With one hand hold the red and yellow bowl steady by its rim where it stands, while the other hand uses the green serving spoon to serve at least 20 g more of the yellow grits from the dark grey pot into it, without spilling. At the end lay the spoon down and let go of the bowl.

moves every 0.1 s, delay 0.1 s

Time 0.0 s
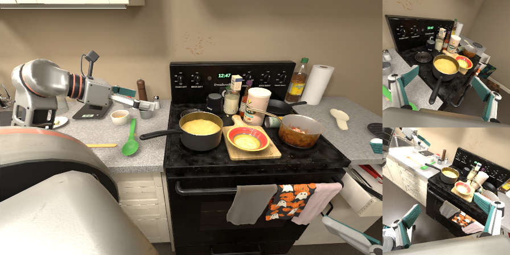C534 R560555292463549579569458559144e640567195 L459563383574544552560494420144e387607312

hold
R500501502500501501500 L504500504500498500500
R500503505499503503492 L511499510499495501488
R501506509497506507500 L522499521498491501500
R502509514495508511493 L532498530496486502488
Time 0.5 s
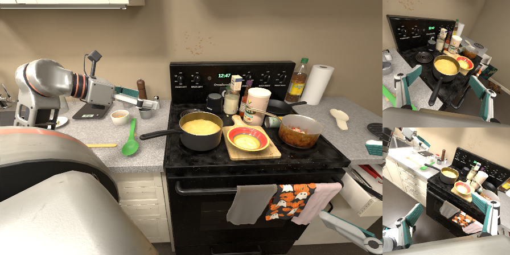C534 R560556294464549579572461557136e640568197 L462563386571545554563493423132e387605315

R503511518495511514500 L539498537495482503500
R502513522494513516494 L542497540494479504488
R502514523494514517500 L539497538494477505500
R502515524493515517493 L534498535494477506487
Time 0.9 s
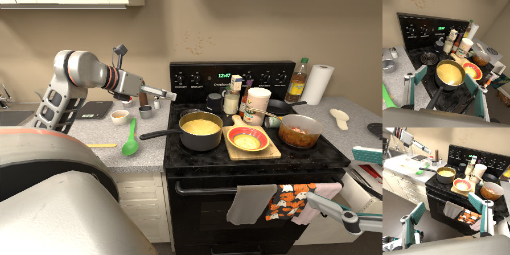C534 R560559299466548581583475550123e638572199 L473562396558551563577491436109e387595326

R503514523493514516500 L525499528494478506500e499419543
R502512520494512514500 L516499521495481506500
R502511518495511513493 L510500515495483505487
R502510516496510512500 L502500512495485505500
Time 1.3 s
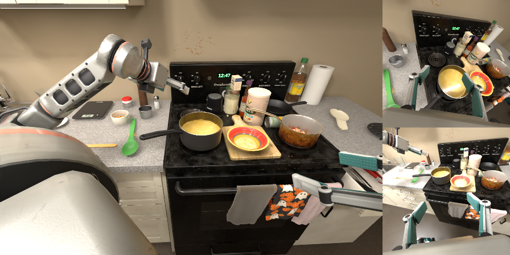C534 R561564307469548582592495538111e634577205 L482562405538559571590494457092e386569341

R501509515496510511500 L497501509495485505500e498387498
R502509514496509510500 L494501506495486505500e505395493
R501509515496509511493 L493503503494486506485e515413495
R502511518495511513500 L489504500492485507500
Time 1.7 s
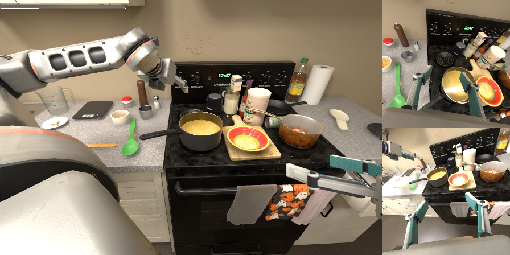C534 R562567312472549583596509527104e632581209 L481562408522565573596498474079e385534343

R503513521494513516493 L481507497491482509485
R502514523493515517500 L470509492490481510500
R503515524493515518494 L460513488490480511500
R502515524493515518500 L450516484490481510500
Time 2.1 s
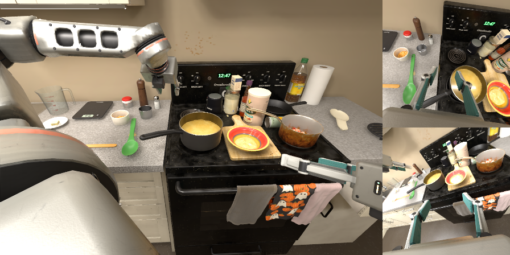C534 R562572320476550583595530510088e626587215 L473565407497574567600507496055e393512341

R502515524493515517493e487509515 L443521483490482510500
R502514524493515517500e492501514 L438526483491484508500
R503515524493515517493e495496513 L437531485491485507500
R502515524493515518500e496495513 L438537489492488504500
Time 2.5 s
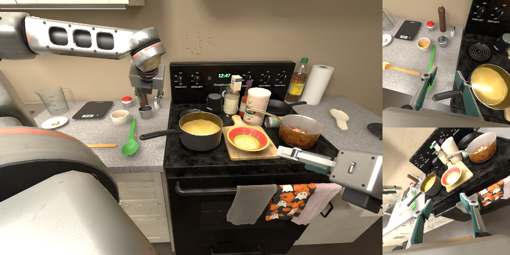C534 R563576327479552583588546493077e623590219 L456572402480579559598516511055e390511339

R503515524493515518494e495495513 L441541495493490502500
R502515524493515518500e495494513 L446547502494493499500
R502515524493515517493e495494513 L452550510495494496500
R503515524493515517500e494494514 L460554519495496493500
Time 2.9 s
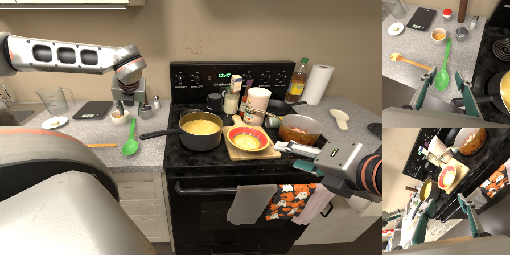C534 R564582336482555581572564472060e621587224 L435587401474583549596518521055e379519331

R503515524493515517493e494494514 L469556527496498490500
R503515524493515518500e493494514 L479555533497500488500
R503515524493515518493e493493514 L487550535498501488500
R502515524493515518500e493493514 L493539531499501489500
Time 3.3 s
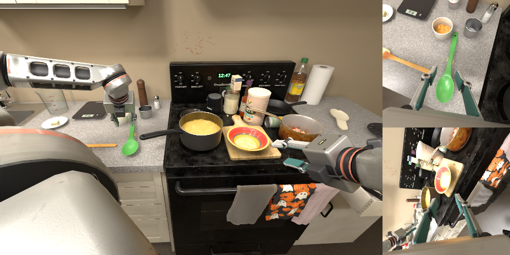C534 R565587344485559580552573456046e618585229 L426605411483588545597507522055e375525329

R503515524493515517494e493492514 L497528524500501492500
R502515524494514517500e492493515 L499515514500501495500
R502516524494514516494e492492515 L500506506
R501518526495512515500e492491515 L501501502
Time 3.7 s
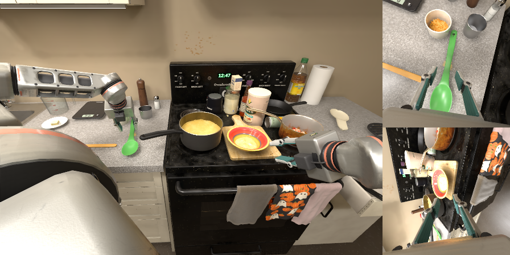C534 R566592352486562577528578443034e616582234 L425613417490589544598500521055e375529331

R500522528495510512500e489492516
R498524529497507509500e489492516
R496525528498505505500e486497515
R497522524e487500513
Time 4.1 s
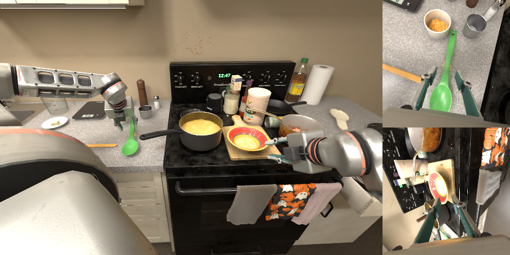C534 R566598360486564576514577438034e613580238 L426613417490589544598500521055e375529331

R497517518500501501500 L500500500
R498510510
hold
hold
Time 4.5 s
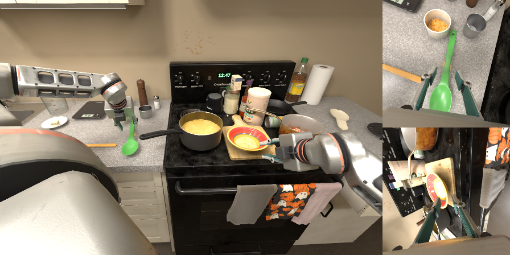C534 R565603366486564576512577437034e609580242 L426613417490589544598500521055e375529331

hold
R499504504 L500506503
R499508509 L500513506500500500497
R498514516 L500522510
R497517521500500500497 L499527513500500500497
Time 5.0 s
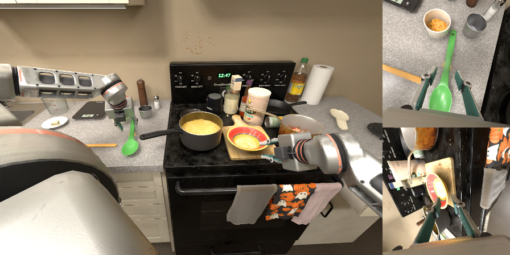C534 R564604367486564576512577437034e608581243 L426614418490589544598500521054e376530332

R497518522 L499527513
R497516520 L499523511
R497514517 L499517508
R498513515 L499512506
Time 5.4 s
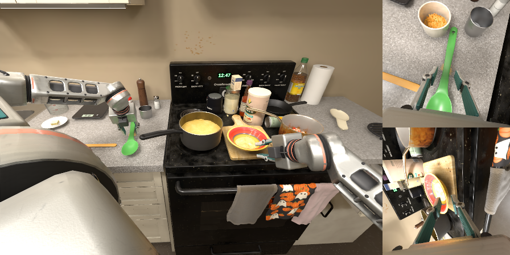C534 R563611374486564576512577437031e601583247 L425623422490589544598500521051e378536336

R497510512 L499507504
R499508509
R499505506
L500501500
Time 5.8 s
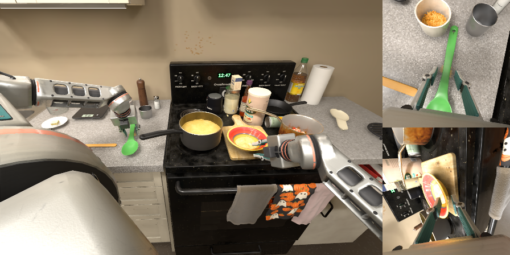C534 R563614378486564576512577437031e598583249 L425625424490589544598500521051e378537336

R500501501
R500500500500500500469 L500501500500500500490
L500501500500500500490
L500501500500500500490
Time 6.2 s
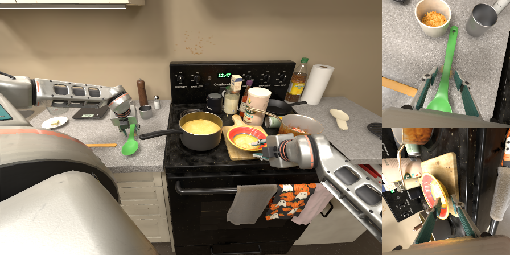C534 R563614379486564576512577438030e597583250 L425625424490589544598500521050e378537336

L500501500500500500490
L500501500500500500460
hold
hold
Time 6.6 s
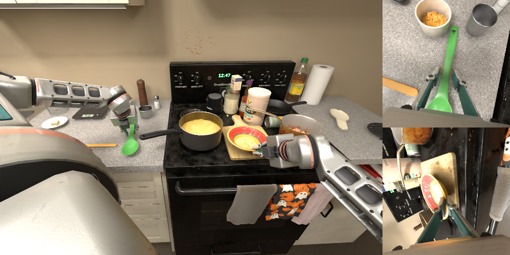C534 R563614379486564576512577437006e597583250 L425625424490589544598500521028e378537336

hold
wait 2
L500495500
L501488500500501500500
L504476501500503500500
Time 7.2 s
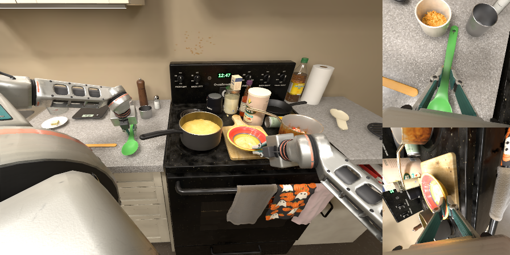C534 R563614379486564575512577437006e597583250 L425626424490589544598500521021e378537336

L508465502500505500500
L515454503500509501500
L521447503500513501500
L527442503501516502500
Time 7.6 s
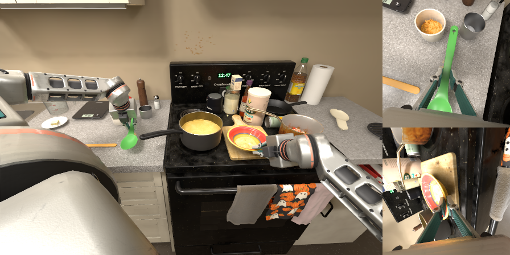C534 R563614379486564575512577437006e597583250 L428613424493589545599501514021e377533335

L531441503501518501500
L536444503503520501500
L541451503504521500500
L548461503507521499500
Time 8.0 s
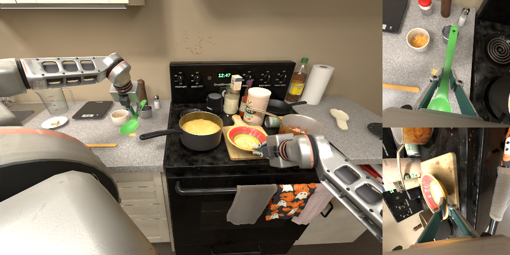C534 R563614379486564575512577437006e597583250 L437597425500588547600502497021e378533335

L554470503509521498500
L558478502510521498500
L560481502511522497500
L561484500512522497500
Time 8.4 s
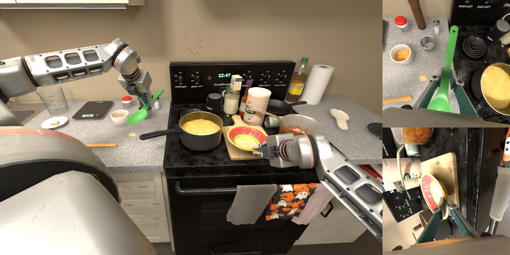C534 R563614379486564575512577437006e597583250 L454585426513584552596502473021e380537338

L561485499513522496500
L561486496512522496500
L560486496512522496500
L561488495511522496500
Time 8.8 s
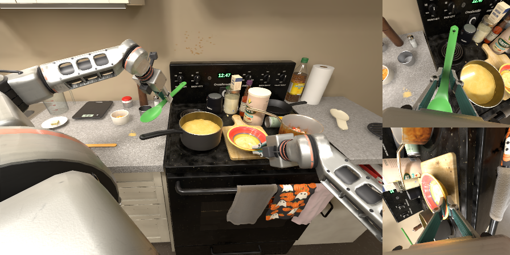C534 R563614379486564575512577437006e597583250 L476580425532575558585505448021e385547344

L562490495510521495500
L564493495509521494500e524528517
L567495496507521493500e531531519
L569498497506521493500
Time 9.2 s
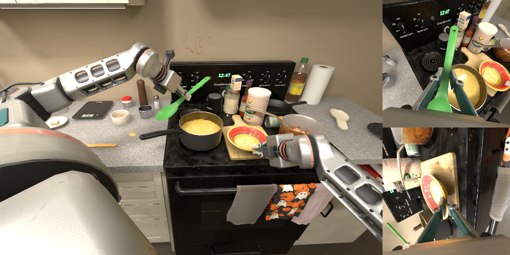C534 R563614379486564575512577437006e597583250 L497577424549566556570508429021e394557350

L570499497505521492500
L569501497505521492500
L568501497505521492500
L563501496505519493500
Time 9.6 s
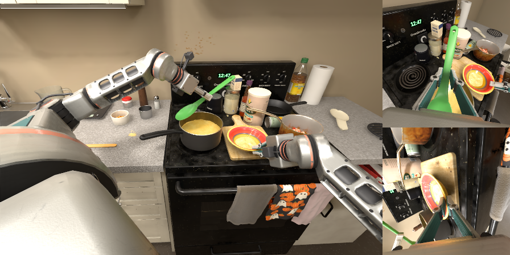C534 R563615379486564575512577437006e597583250 L517577423565560547554507416021e404566355

L557501496504518493500
L545500497503514494500
L533500498502511496500
L519500499
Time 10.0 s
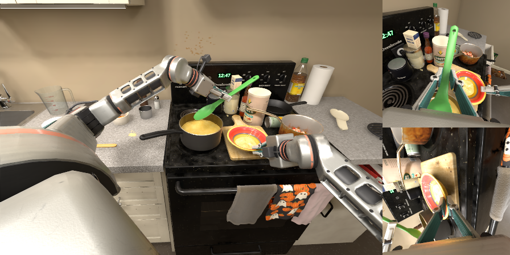C534 R563615379486564575512577437006e597583250 L538577422579552533534508406021e420574360

L509500499501503499500
hold
hold
hold
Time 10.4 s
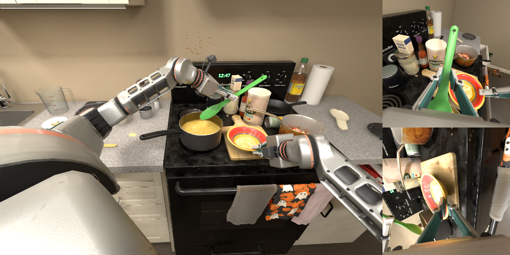C534 R563615379486564575512577437006e597583250 L542577421581550531531509405021e422575360

L498506499501500496500
L496512499502500492500
L493522498503500487500
L491527498504500484500
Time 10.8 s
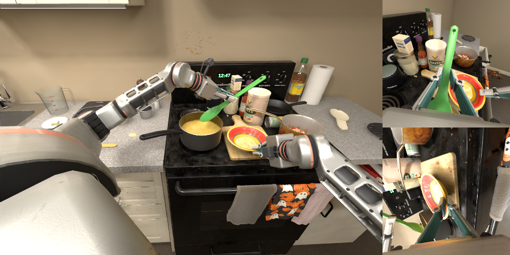C534 R563615379486564575512577437006e597583250 L541580421584544531531508405021e418579357

L491530497504500485500
L491529498504500488500
L491526498
L491523498
